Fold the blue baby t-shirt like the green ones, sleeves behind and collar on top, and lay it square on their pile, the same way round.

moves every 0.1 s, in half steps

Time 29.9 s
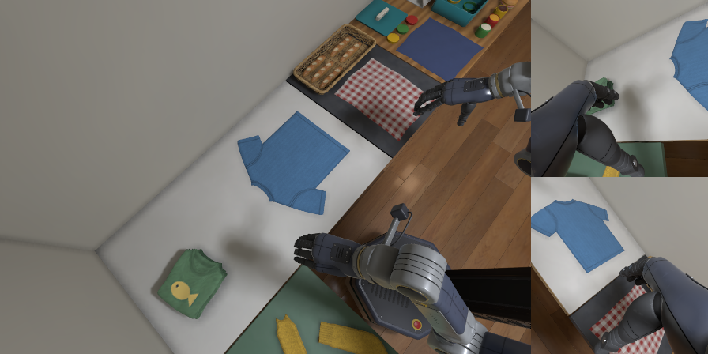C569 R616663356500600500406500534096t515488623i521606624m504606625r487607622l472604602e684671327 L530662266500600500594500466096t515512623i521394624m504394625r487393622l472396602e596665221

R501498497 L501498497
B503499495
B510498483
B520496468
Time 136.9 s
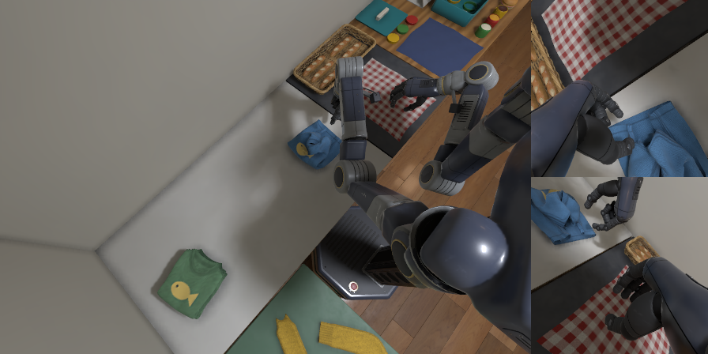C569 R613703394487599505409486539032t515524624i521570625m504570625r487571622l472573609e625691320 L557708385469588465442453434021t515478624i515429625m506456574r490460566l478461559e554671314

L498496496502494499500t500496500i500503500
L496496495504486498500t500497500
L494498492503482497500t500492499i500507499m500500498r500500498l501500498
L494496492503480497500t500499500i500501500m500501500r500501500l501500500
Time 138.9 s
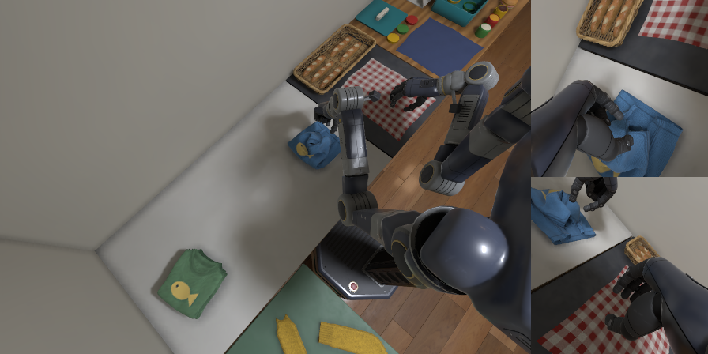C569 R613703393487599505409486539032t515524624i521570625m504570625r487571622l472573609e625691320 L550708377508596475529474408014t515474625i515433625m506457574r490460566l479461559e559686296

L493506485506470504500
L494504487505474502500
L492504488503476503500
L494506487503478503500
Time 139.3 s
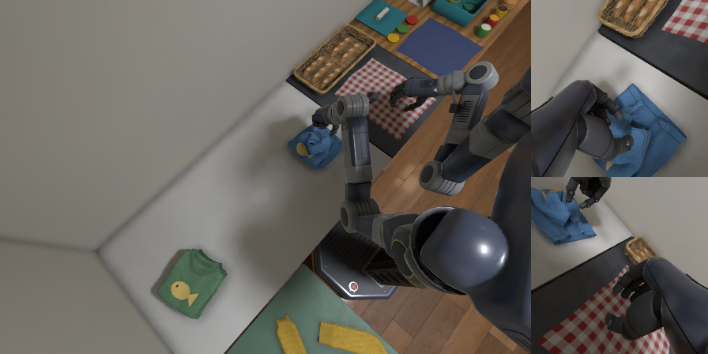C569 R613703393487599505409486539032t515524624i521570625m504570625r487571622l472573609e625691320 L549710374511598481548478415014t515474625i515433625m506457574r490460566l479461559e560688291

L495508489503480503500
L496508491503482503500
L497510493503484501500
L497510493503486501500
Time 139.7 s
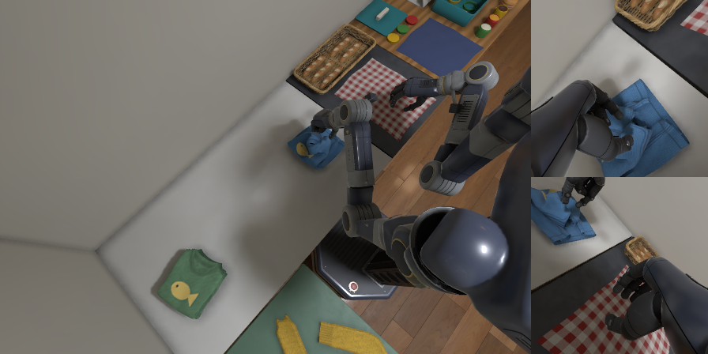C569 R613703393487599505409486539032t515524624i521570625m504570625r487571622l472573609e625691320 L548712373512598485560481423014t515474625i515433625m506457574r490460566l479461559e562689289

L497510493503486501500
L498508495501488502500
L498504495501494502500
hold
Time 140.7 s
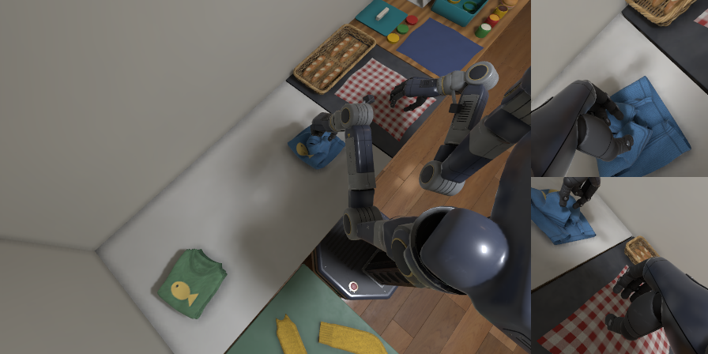C569 R613703393487599505409486539032t515524624i521570625m504570625r487571622l472573609e625691320 L547714372512599488567483428014t515474625i515433625m506457574r490460566l479461559e562690287

L501512497503500503500
L501514497503500503500
L501516497503500503500
L501518497503500503500
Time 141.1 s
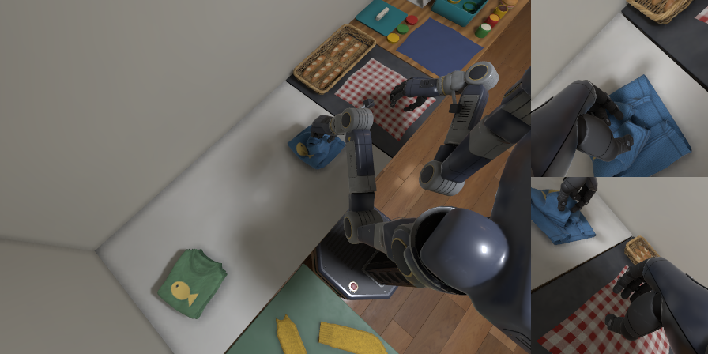C569 R613703393487599505409486539032t515524624i521570625m504570625r487571622l472573609e625691320 L547718372509599490567486427014t515474625i515433625m506457574r490460566l479461559e563691284

L501518497503500503500
L501516497503500503500
L499514498503500503500
L500508500
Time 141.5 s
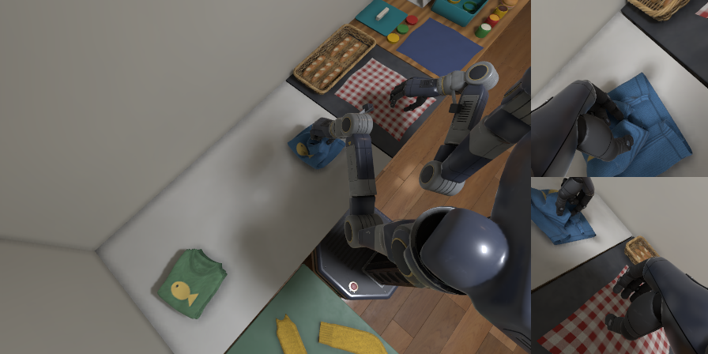C569 R613703393487599505409486539032t515524624i521570625m504570625r487571622l472573609e625691320 L547721372508599492567489427014t515474625i515433625m506457574r490460566l479461559e563692282

L501504497
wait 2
Lt500498500i500502500
Lt501494499i501505499r500500499
Lt501488497i502510497m500500497r500500497l500499498
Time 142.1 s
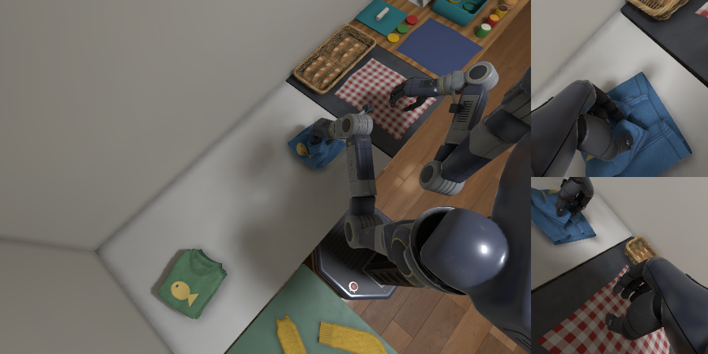C569 R613703393487599505409486539032t515524624i521570625m504570625r487571622l472573609e625691320 L547722372507599492567489427012t515472624i515434625m506457574r490460566l479461559e563692281

Lt501485496i502513496l501500497
Lm500500497r500500497
Lm500500497r500500497l501499498
Li500504500m500500497r500500497l500500498
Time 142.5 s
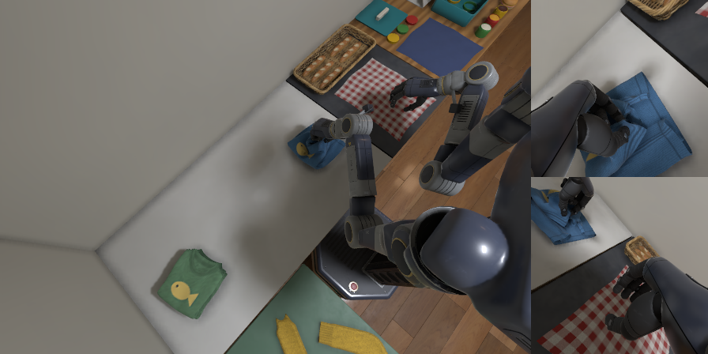C569 R613703393487599505409486539032t515524624i521570625m504570625r487571622l472573609e625691320 L547722372507599492567489427000t516461622i517444622m506457570r490460562l479461556e563692281

Lt500495498i500505499m500500497r500500497l500500498
Lm500500497r500500497l500500498
Lt501493498i501506498m500500497l500499498
Lm500500497r500499497l500499498
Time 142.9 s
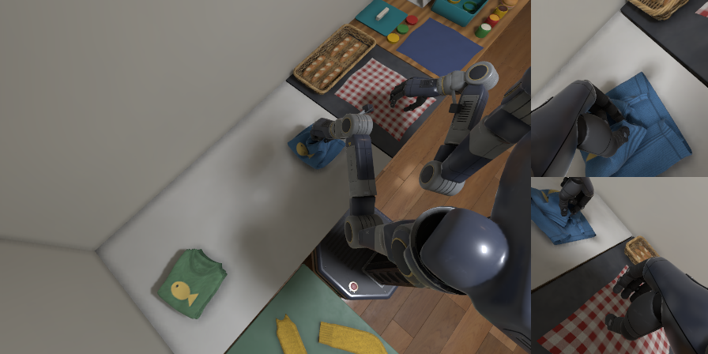C569 R613703393487599505409486539032t515524624i521570625m504570625r487571622l472573609e625691320 L547722372507599492567489427000t516461622i517445623m507456567r490460559l479460554e563692281

Lm500500497l500499498
Lt500492498i501507498l500499498
Lm500499498r499499499
Ll500499499
Lt501492497i502508497m500499499r499498499
Lt501491497
hold
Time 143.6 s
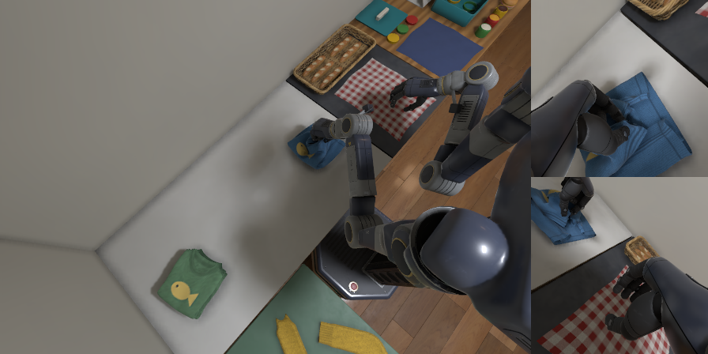C569 R613703393487599505409486539032t515524624i521570625m504570625r487571622l472573609e625691320 L547722372507599492567489427000t516460623i517444624m507455563r490457556l478458551e563692281

hold
hold
L504496498502500504500
L508494499504502505500
L512494497505502506500
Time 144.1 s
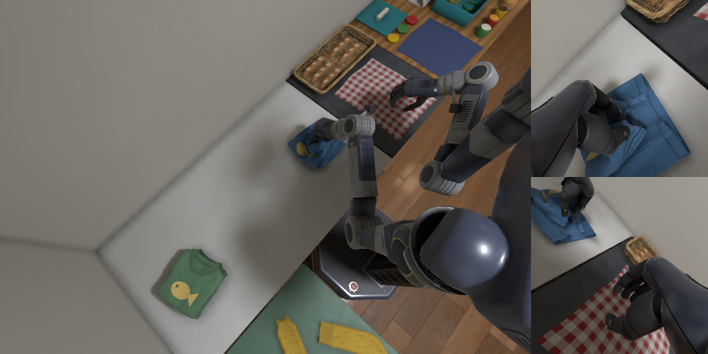C569 R613703393487599505409486539032t515524624i521570625m504570625r487571622l472573609e625691320 L548721372505600494567492426000t516460623i517444624m507455563r490457556l478458551e564692281

L513494494504502509500
L515494495506502513500
L517494495508502514500
L519494494510502513500
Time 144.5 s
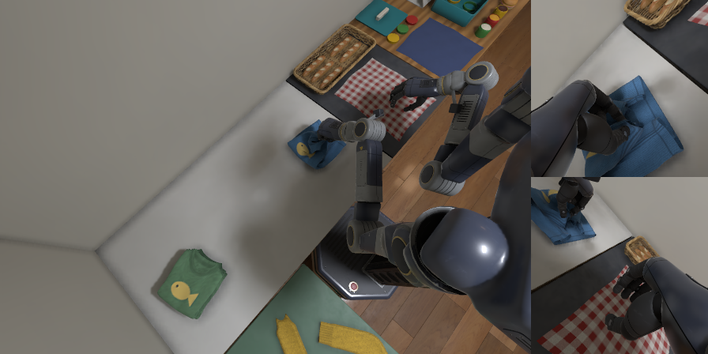C569 R613703393487599505409486539032t515524624i521570625m504570625r487571622l472573609e625691320 L551720372495600499566502425000t516460623i517444624m507455563r490457556l478458551e564693277

L521494493510502513500
L523498492509502516500
L523500492510502517500
L522502490513502518500
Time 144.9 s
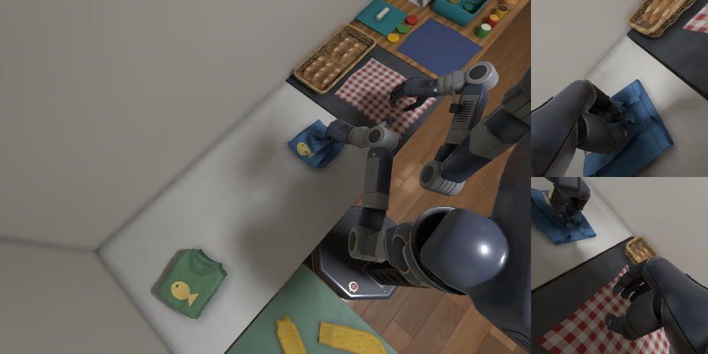C569 R613703393487599505409486539032t515524624i521570625m504570625r487571622l472573609e625691320 L555720371483598507564516425000t516460623i517444624m507455563r490457556l478458551e565694273

L523504488513500518500
L521506488513500518500
L521508488513500518500
L519508489514500516500
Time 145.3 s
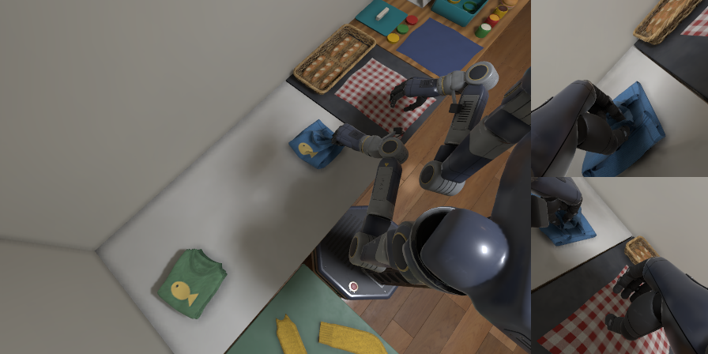C569 R613703393487599505409486539032t515524624i521570625m504570625r487571622l472573609e625691320 L559721369469594516560532427000t516460623i517444624m507455563r490457556l478458551e566694267

L516510491513500514500
L514510492511500515500
L513512490510500513500
L509512491509500509500
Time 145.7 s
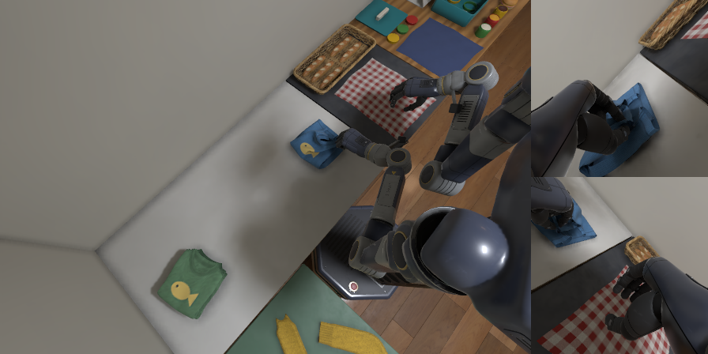C569 R613703393487599505409486539032t515524624i521570625m504570625r487571622l472573609e625691320 L562723367460589524556544430000t516459623i517444624m507455563r490457556l478458551e566695264

L508510494508500508500
L506508495506500508500
L506506493505500506500
hold
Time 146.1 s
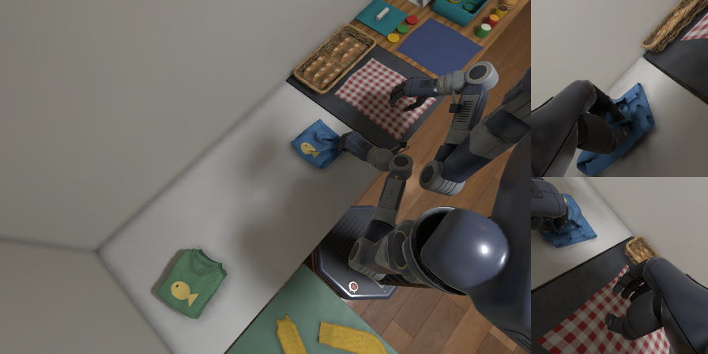C569 R613703394487599505409486539032t515524624i521570625m504570625r487571622l472573609e625691320 L563725367456585528554550432000t516459623i517444624m507455563r490457556l478458551e565695263

L501500497
hold
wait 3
L502498499499500498500
L504496498497500497500
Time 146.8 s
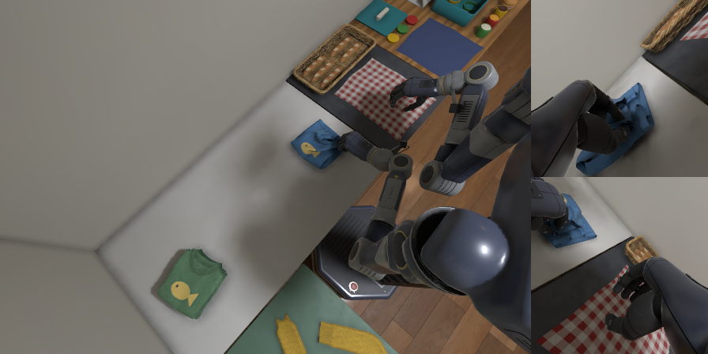C569 R613703393487599505409486539032t515524624i521570625m504570625r487571622l472573609e625691320 L563725367457586527554549432000t516459623i517444624m507455563r490457556l478458551e565695263

L503496497497500497500t500496499i500505499m500500502r500500502l500501501
L503496497497500497500t499505501i499497501m500500504r500501503l501501503
L501496497497500497500t499511502i498492502m500503508r500502508l501503506
L501494497496500495500i498492501m500501509r500501505l501502507
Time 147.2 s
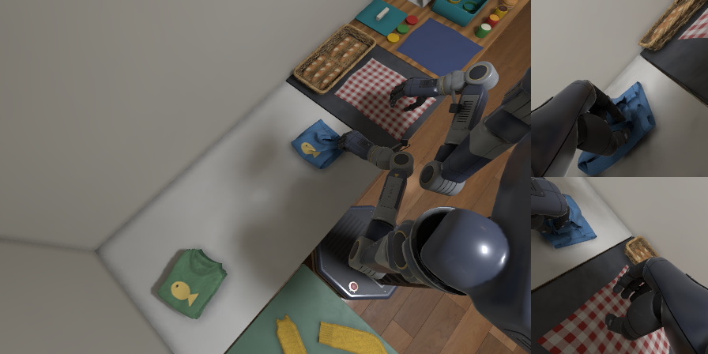C569 R613703393487599505409486539032t515524624i521570625m504570625r487571622l472573609e625691320 L564724367459588524556546431003t515466624i516439625m507457569r490459561l479460555e566695264

L501496497496500495500t500510501i499492501
L501496497496500495500t500504500i499497500r500500502
L501496497496502495500t500504500i500497500m499500502r500500502l500500502
L501494497498502496500i500498500
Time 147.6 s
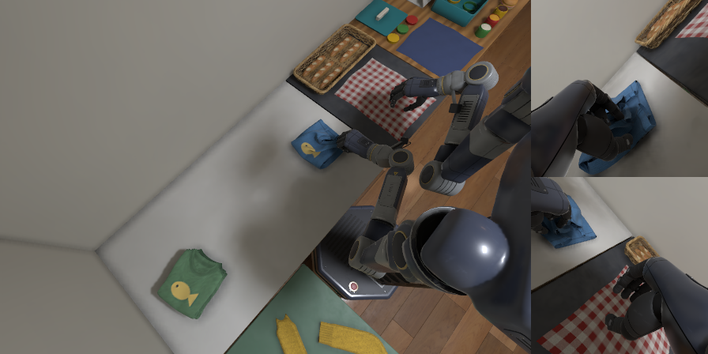C569 R613703394487599505409486539032t515524624i521570625m504570625r487571622l472573609e625691320 L564724366462590522557541429012t515472624i515434625m506457574r490459564l478461559e566695264

L499490498498502495500r500500502
L499486498497504493500t500502500i500498500
L499482498496504491500r500501501
L499482498494506492500t500502500i499498500
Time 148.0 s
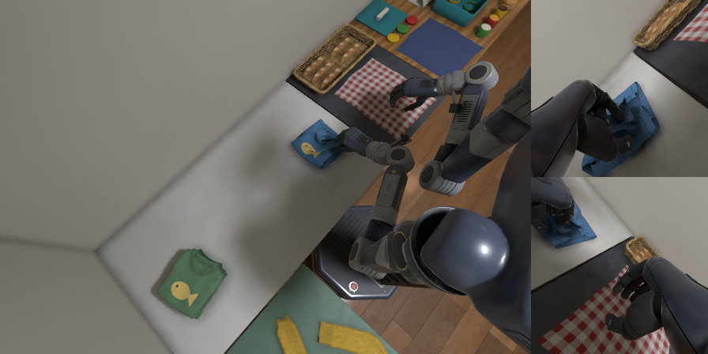C569 R613703393487599505409486539032t515524624i521570625m504570625r487571622l472573609e625691320 L564721366468593520557536426015t515475624i516432625m506457574r490460566l478461560e566695263

L497480499491508491500
L497478499491508489500
L498478501492510488500i500499500
L495482502492512488500
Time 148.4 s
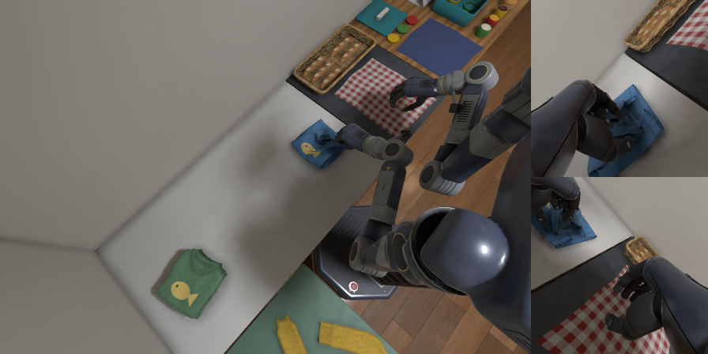C569 R613703393487599505409486539032t515524624i521570625m504570625r487571622l472573609e625691320 L563717367478596516554526420017t515475624i515431626m506457574r490460566l478461560e566695264

L490484507491514489500
L485484511488516488500
L481484515486518489500
L478486519486520489500
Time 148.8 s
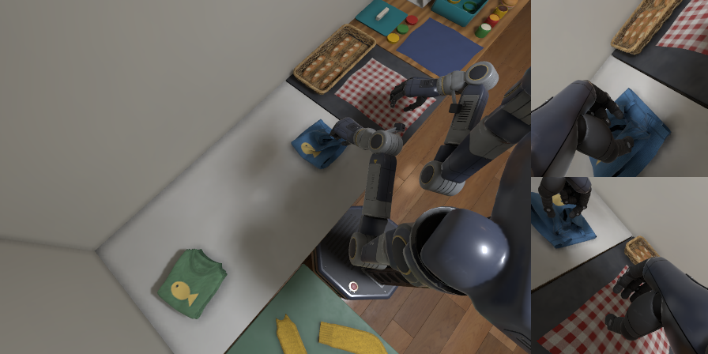C569 R613703393487599505409486539032t515524624i521570625m504570625r487571622l472573609e625691320 L560713370488599509545513411017t515476624i515431626m506457574r490460566l478461560e565694268

L476488520486520489500
L476492520486520489500
L476494520485518491500
L478496519485516491500
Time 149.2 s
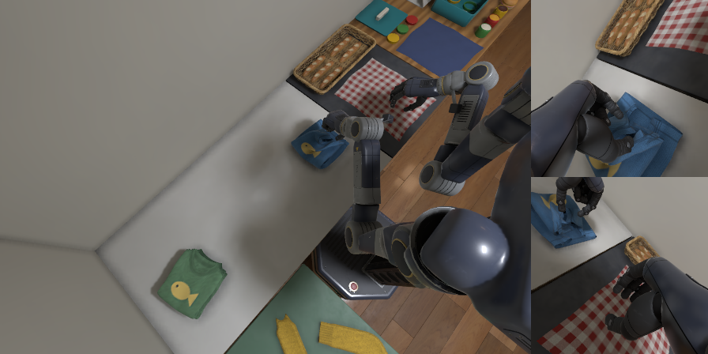C569 R613703393487599505409486539032t515524624i521570625m504570625r487571622l472573609e625691320 L555712374497600498532500405017t515476624i515431626m506457574r490460566l478461560e563693277

L479498518485516491500
L481500517484516494500
L481500517484514494500
L483500516487514495500
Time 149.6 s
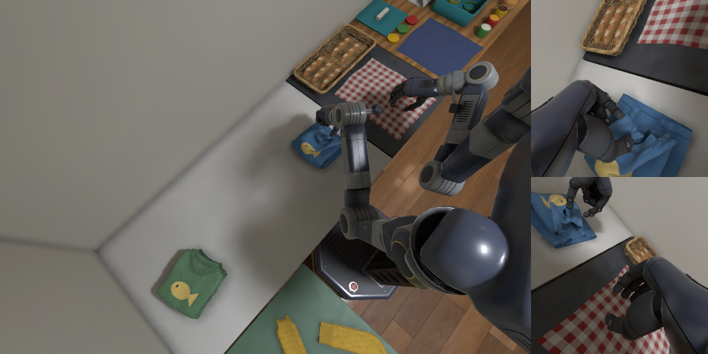C569 R613703393487599505409486539032t515524624i521570625m504570625r487571622l472573609e625691320 L551712378501599486520486403017t515476624i515431626m506457574r490460566l478461560e560689287

L485502515488512497500
L486504513488510497500e495482537
L488504512488510497500
L490504511490510498500
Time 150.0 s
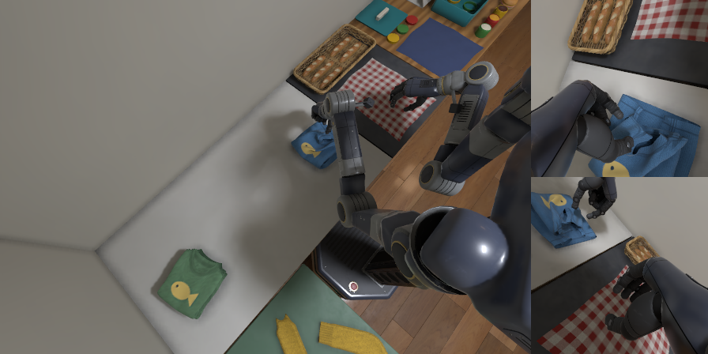C569 R613703393487599505409486539032t515524624i521570625m504570625r487571622l472573609e625691320 L548713381502597477511476403017t515476624i515431626m506457574r490460566l478461560e558685296

L489502509493506499500
L492502506493504499500
hold
L499500498500502500500
